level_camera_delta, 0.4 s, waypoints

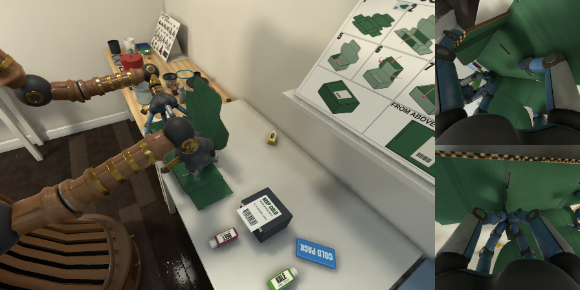R -40 595 528, 16 88 45, 12 -47 87, 12, tips 0 -16 177, 15 0 177, 1 15 176, -17 0 176. L -175 605 701, 40 66 -64, -35 75 55, 70, tips 0 42 175, 116 -1 175, 0 -48 179, -89 1 178. Base. Camera 651, 2 70 72, 100 -3 0

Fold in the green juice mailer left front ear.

R502449461481501533545t500475501i525500502m499525502r475500502 L499506497499500498524t500524505i492501503m500500500r513492501 B500500500
